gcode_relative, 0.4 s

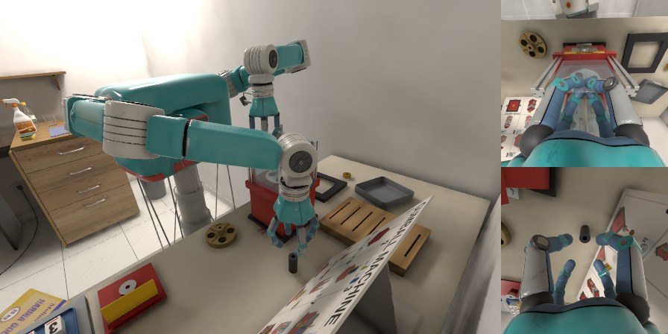R 578 -131 97, 0 0 -100, 75 -66 0, 48, tips 0 -31 123, 31 0 123, 0 30 123, -30 0 123. L 396 37 253, 1 0 -100, -54 84 -1, 2, tips 0 8 122, 8 0 122, 0 -7 122, -7 0 122. Base. Camera 760 -479 484, -57 69 -45, 79 61 -7

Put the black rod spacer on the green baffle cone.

T1 G91 G1 X0.2 Y-0.6 Z-5.5 A0.0 B0.0 C0.0 S43.8
T1 M100 (thumb) 0.0 4.3 0.1
T1 M100 (index) -3.8 0.0 0.0
T1 M100 (middle) 0.0 -3.8 0.2
T1 M100 (ring) 4.3 0.0 -0.1
T2 G91 G1 X-0.1 Y-0.1 Z-1.0 A0.0 B0.0 C0.0 S0.0
T2 M100 (thumb) 0.0 5.6 3.7
T2 M100 (index) 12.0 5.0 14.0
T2 M100 (middle) -1.0 -13.0 15.0
T2 M100 (ring) -11.0 6.0 10.0
